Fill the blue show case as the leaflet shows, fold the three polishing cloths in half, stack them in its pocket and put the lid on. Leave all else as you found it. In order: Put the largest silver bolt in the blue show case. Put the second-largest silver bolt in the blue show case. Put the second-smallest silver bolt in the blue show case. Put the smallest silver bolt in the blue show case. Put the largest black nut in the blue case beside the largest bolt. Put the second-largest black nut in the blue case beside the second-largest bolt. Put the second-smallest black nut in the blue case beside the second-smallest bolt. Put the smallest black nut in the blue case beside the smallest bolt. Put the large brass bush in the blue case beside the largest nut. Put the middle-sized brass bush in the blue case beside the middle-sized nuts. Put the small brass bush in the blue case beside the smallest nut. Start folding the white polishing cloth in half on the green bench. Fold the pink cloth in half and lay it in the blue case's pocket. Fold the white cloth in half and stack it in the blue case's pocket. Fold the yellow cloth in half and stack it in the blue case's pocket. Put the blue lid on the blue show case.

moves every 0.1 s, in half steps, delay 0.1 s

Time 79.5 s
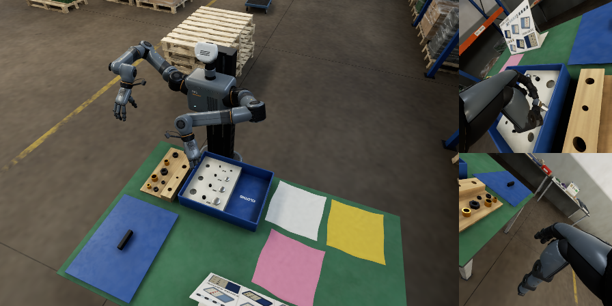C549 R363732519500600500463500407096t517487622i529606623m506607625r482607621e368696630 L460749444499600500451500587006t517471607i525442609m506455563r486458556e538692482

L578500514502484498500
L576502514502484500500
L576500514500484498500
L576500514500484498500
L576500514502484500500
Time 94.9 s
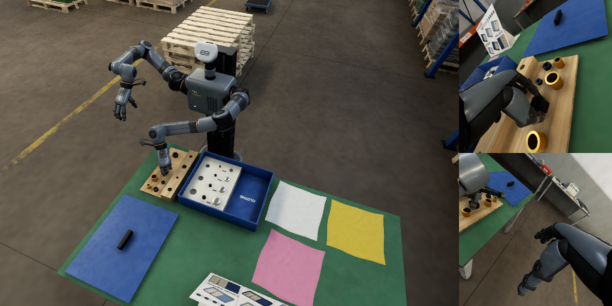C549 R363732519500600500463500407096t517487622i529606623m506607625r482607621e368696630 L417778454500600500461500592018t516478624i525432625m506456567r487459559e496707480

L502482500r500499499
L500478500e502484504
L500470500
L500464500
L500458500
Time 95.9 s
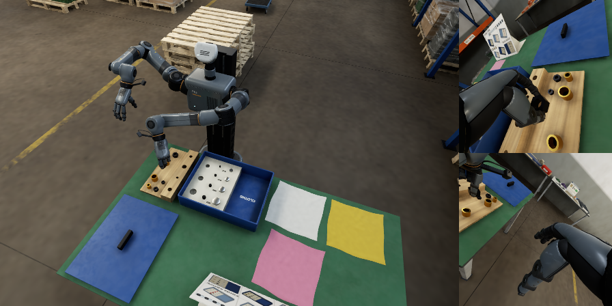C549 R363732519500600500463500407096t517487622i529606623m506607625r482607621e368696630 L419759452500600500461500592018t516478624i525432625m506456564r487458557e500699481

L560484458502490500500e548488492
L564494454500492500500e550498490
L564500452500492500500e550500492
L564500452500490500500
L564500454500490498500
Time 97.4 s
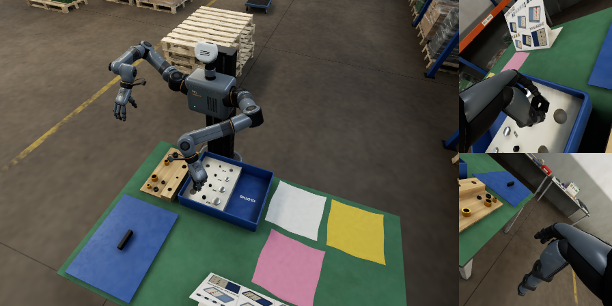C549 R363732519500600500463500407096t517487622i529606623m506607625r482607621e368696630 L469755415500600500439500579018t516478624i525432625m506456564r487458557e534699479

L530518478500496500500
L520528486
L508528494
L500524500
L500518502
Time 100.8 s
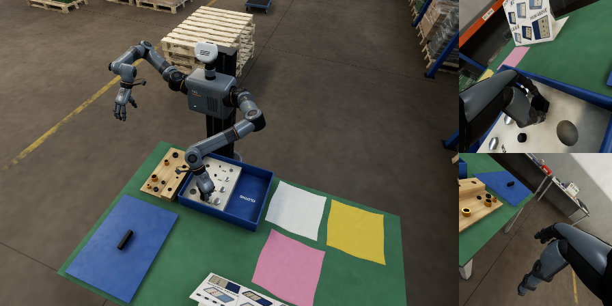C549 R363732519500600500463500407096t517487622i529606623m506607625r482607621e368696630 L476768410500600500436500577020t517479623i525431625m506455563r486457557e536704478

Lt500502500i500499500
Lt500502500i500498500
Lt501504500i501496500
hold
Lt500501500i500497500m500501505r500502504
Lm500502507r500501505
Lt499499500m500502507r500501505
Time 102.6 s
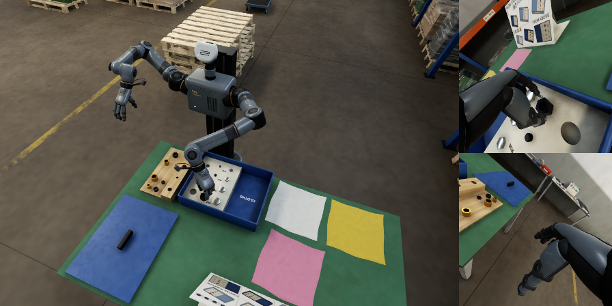C549 R363732519500600500463500407096t517487622i529606623m506607625r482607621e368696630 L476761410500600500436500577026t517483623i526425625m506456575r487460567e537701479

L476470538500502500500
L466484552500504500500
L462494562500504500500
L458498568502504500500
L456500570502504500500e484488502
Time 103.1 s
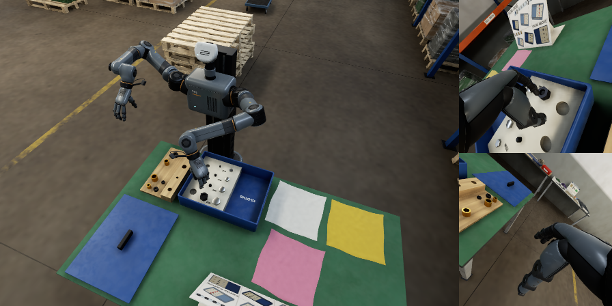C549 R363732519500600500463500407096t517487622i529606623m506607625r482607621e368696630 L467755423499600500439500579026t517483623i526425625m506456575r487460567e536697480

L456500570500504498500e480486502
L456500572500504498500e478490500
L456500570502506500500e476494498
L456500570502506500500e472490500
L456500570502504500500
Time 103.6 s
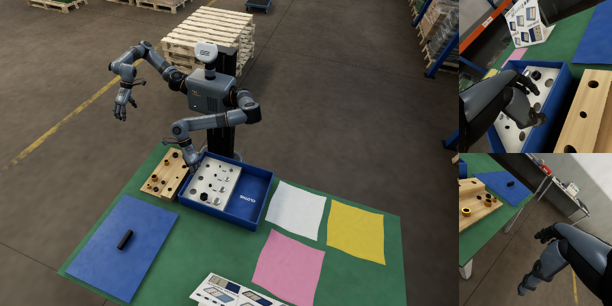C549 R363732519500600500463500407096t517487622i529606623m506607625r482607621e368696630 L455755443500600500443500582026t517483623i526425625m506456575r487460567e531695480

L456500570502504500500
L456500570500504500500
L458500570500504500500e456474510
L458498570502506500500e452466516
L456498570500506500500e452470518
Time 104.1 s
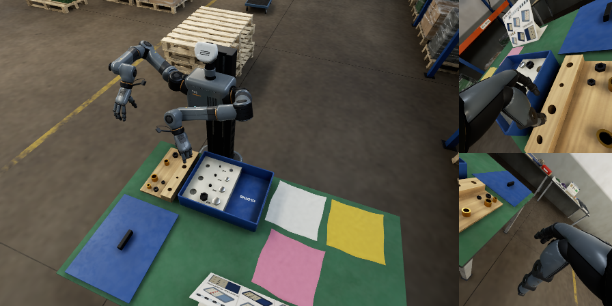C549 R363732519500600500463500407096t517487622i529606623m506607625r482607621e368696630 L444755462500600500446500584026t517483623i526425625m506456575r487460567e520691481

L456500570500504500500e448466524
L458502570502504500500e448474522
L460506566502504500500e450492514
L466524550500504500500e454506508
L474542532
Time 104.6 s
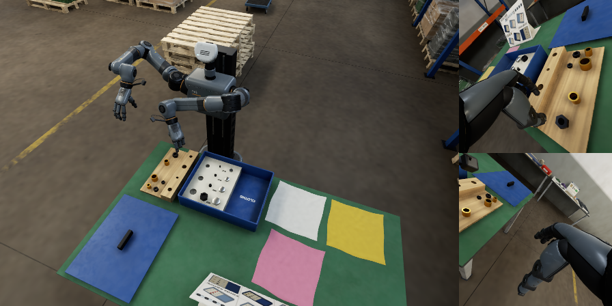C549 R363732519500600500463500407096t517487622i529606623m506607625r482607621e368696630 L432757481501600500450500586026t517483623i526425625m506456575r487460567e506684486

L484550516
L492548506
L496542502
L496532502
L496522502
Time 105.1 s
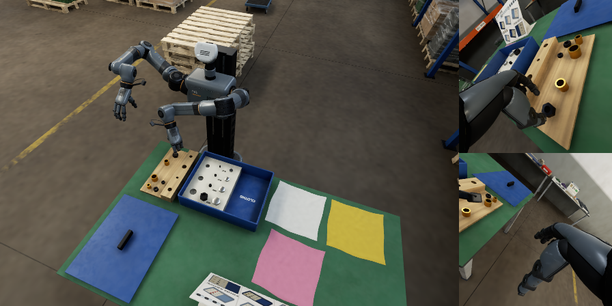C549 R363732519500600500463500407096t517487622i529606623m506607625r482607621e368696630 L428769485501600500450500587026t517483623i526425625m506456575r487460567e498690486

L498518502
hold
hold
hold
hold
L500500500
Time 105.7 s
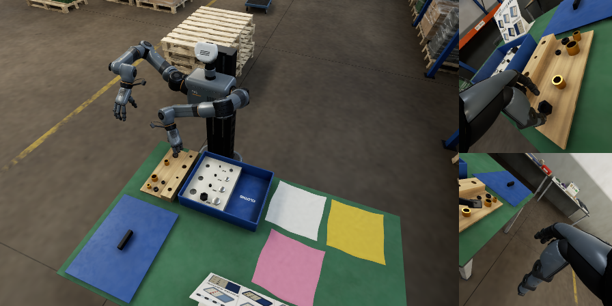C549 R363732519500600500463500407096t517487622i529606623m506607625r482607621e368696630 L428772485501600500450500587026t517483623i526425625m506456575r487460567e497692485

L500502500
L502506500
L502510500
L502512502
L502514502
L500516500
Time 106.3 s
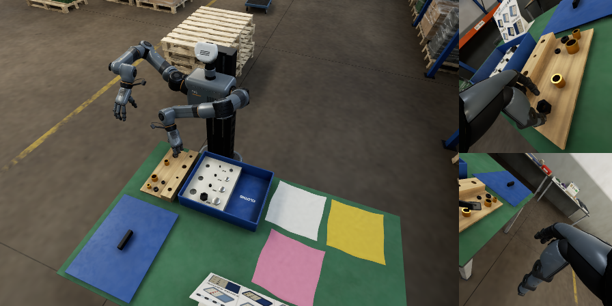C549 R363732519500600500463500407096t517487622i529606623m506607625r482607621e368696630 L428774485501600500450500587026t517483623i526425625m506456575r487460567e497693485

L500514500
L500512500
L500510500
L500508500
hold
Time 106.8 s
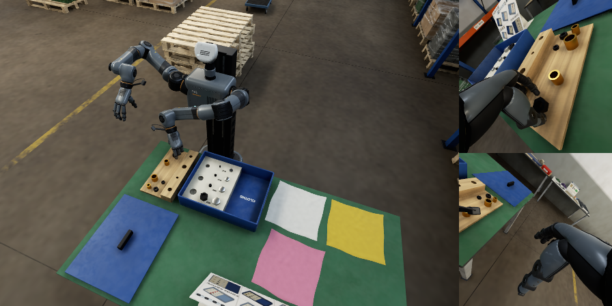C549 R363732519500600500463500407096t517487622i529606623m506607625r482607621e368696630 L428778485501600500450500587026t517483623i526425625m506456575r487460567e496694484

L500502500
hold
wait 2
Lt500495500i499505500
hold
Lt500495500i499505500
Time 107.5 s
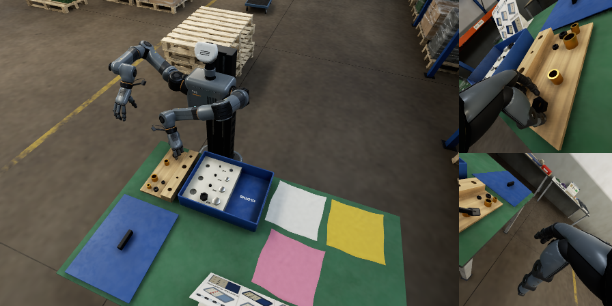C549 R363732519500600500463500407096t517487622i529606623m506607625r482607621e368696630 L428779485501600500450500587025t517482623i526426625m506456575r487460567e495695484

Lt500496500i499505500
Lt500496500i499505500
Lt500496500i499505500
Lt500499500i500502500
Lt501494499i500507498m500500499r500500499
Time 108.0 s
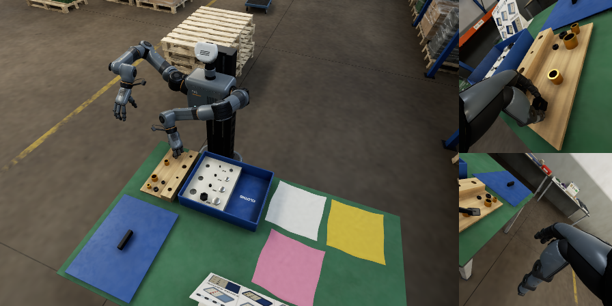C549 R363732519500600500463500407096t517487622i529606623m506607625r482607621e368696630 L428778485501600500450500587015t517476624i525434625m506456575r487460567e495695484

Lt501488497i499513496m500500497r500500497
Lt502484496i499515495
Lm500500497r500500497
Lt503484496i499516494m500500497r500500497
Lm500500497r500500497
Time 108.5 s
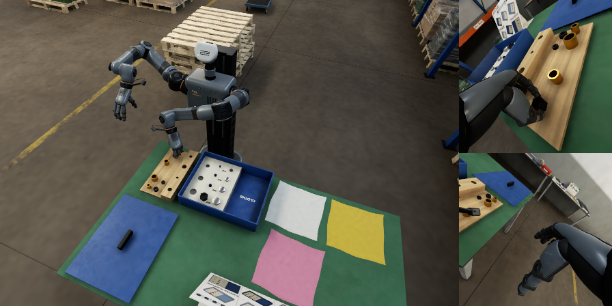C549 R363732519500600500463500407096t517487622i529606623m506607625r482607621e368696630 L428779485501600500450500587013t516475623i525435625m506456571r487460563e495695484

Li499516495m500500497r500500497
hold
L502498500m500500497r500499497
L502494500
L500490500m500500497r500499498
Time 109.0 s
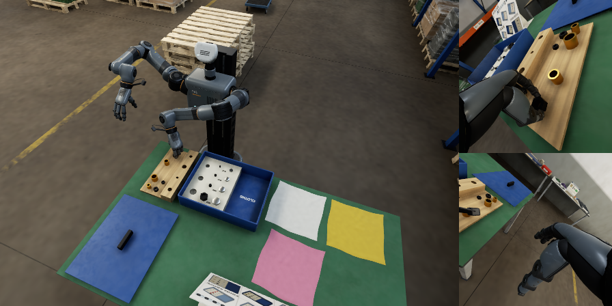C549 R363732519500600500463500407096t517487622i529606623m506607625r482607621e368696630 L428778485501600500450500587013t515475623i525435625m506456567r487459558e495695484

L500486500
L500482500
L500478500m500499499r500499499e506484504
L500472500e508480506
L502466500
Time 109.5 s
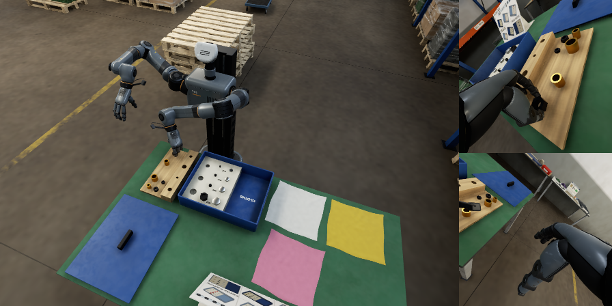C549 R363732519500600500463500407096t517487622i529606623m506607625r482607621e368696630 L428774485500600500450500587013t515475623i525435625m506455564r487458557e496692485

L500460500
L500452500
L504446496
L512442488
L524452476
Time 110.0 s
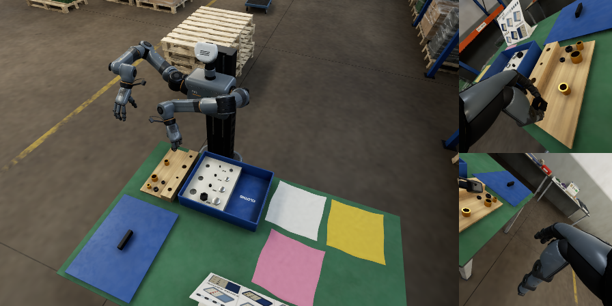C549 R363732519500600500463500407096t517487622i529606623m506607625r482607621e368696630 L429761484500600500450500587014t515475623i525435625m506455564r486457556e500687486

L540466460
L550480448
L554492444e564496492
L554500444500500500500e562498494
L552500444e560502494
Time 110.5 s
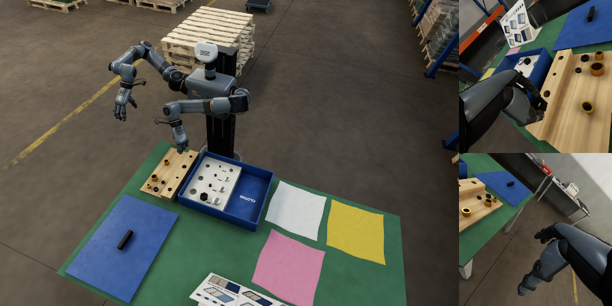C549 R363732519500600500463500407096t517487622i529606623m506607625r482607621e368696630 L441754472500600500450500587014t515475623i525435625m506455564r486457556e514684485

L552500444500500500500t505484496e558506496
L554502444e558508500
L554500442e556508502
L554500444e554508504
L554500444e552510504
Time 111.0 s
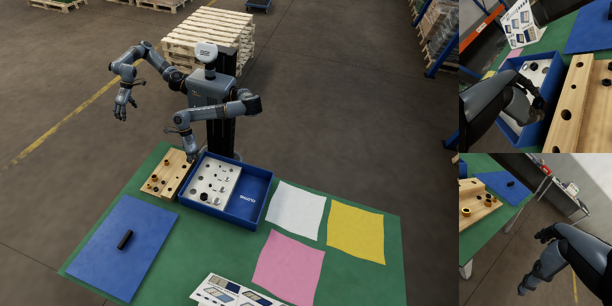C549 R363732519500600500463500407096t517487622i529606623m506607625r482607621e368696630 L456754456500600500450500587014t517475623i525435625m506455564r486457556e531686484

L554500444e548510506
L552500444e546510508
L554500444e544510508
L552500446e538510508
L550500448e536510510
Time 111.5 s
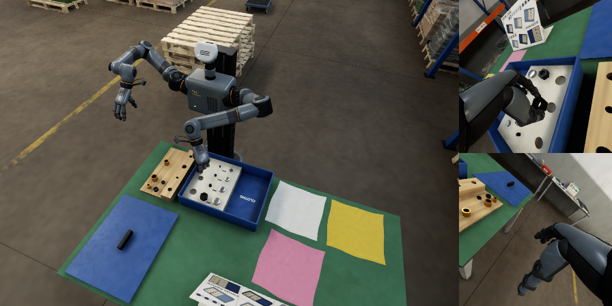C549 R363732519500600500463500407096t517487622i529606623m506607625r482607621e368696630 L470755440500600501450499587014t517475623i525435625m506455564r486457556e544689486

L548500450e532510510
L542502454e526508508
L534510464
L526522476
L514528486
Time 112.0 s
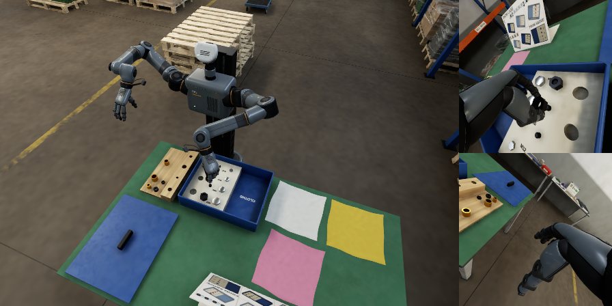C549 R363732519500600500463500407096t517487622i529606623m506607625r482607621e368696630 L482757428500600501450499587014t517475623i525435625m506455564r486457556e551691488

L504530496500502500500
L500524500
L500518502498500500500
L500512502
L500504500
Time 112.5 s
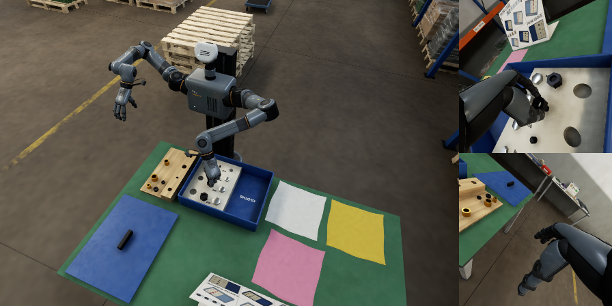C549 R363732519500600500463500407096t517487622i529606623m506607625r482607621e368696630 L483763427500600500451500587014t517475623i525435625m506455564r486457556e552694487

hold
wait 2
Lt502484496
L498500502
L498502504
L498504504
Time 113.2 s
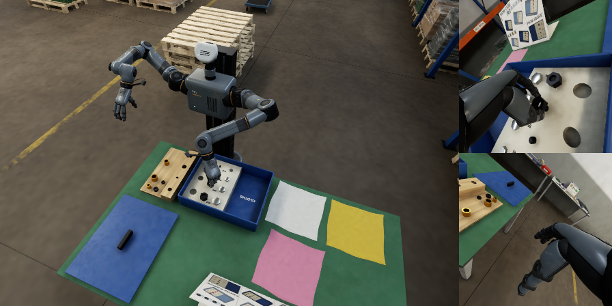C549 R363732519500600500463500407096t517487622i529606623m506607625r482607621e368696630 L483764427500600500451500587014t516475623i525435625m506455564r486457556e552695487

L500504502
L500504500
L500504500
L500506500
L500506500
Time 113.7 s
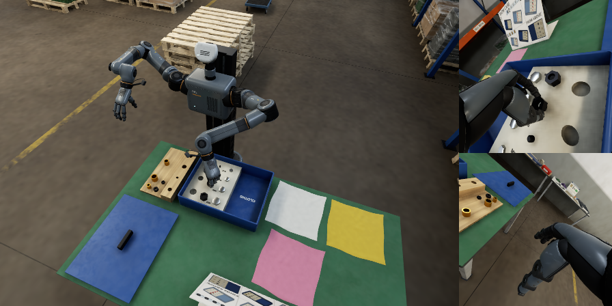C549 R363732519500600500463500407096t517487622i529606623m506607625r482607621e368696630 L482765427500600500451500587014t516475623i525435625m506455564r486457556e552695486

L500504500
L500504500
L500506500
L500506500
L500504500
